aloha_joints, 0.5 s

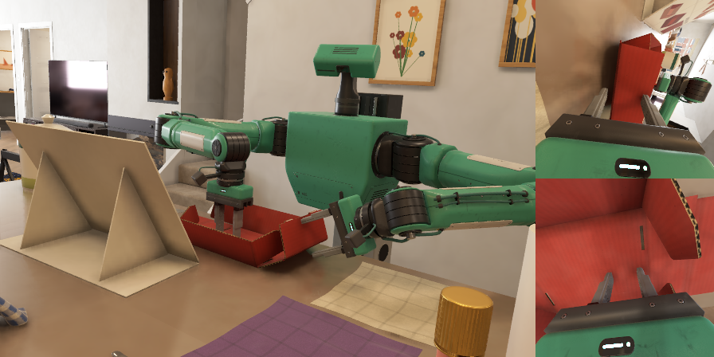R joints 94 16 -90 98 -86 90 -107, 535 23 935, 0 0 -100, 15 -99 0, 44. L joints 81 79 -85 112 145 -53 18, 512 269 987, 12 -88 -45, 5 -45 89, 62. Torso joints 555. Base. Camera 1220 814 1286, -70 -68 -20, -70 71 6
[1.416, 1.372, -1.484, 1.956, 2.525, -0.919, 0.320, 0.57, 1.636, 0.281, -1.576, 1.702, -1.508, 1.573, -1.873, 0.40, 0.555, 0.000, 0.000, 0.000]

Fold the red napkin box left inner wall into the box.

[1.322, 1.345, -1.459, 1.954, 2.696, -0.835, 0.154, 0.54, 1.617, 0.281, -1.590, 1.699, -1.525, 1.555, -1.876, 0.40, 0.553, 0.000, 0.000, 0.000]
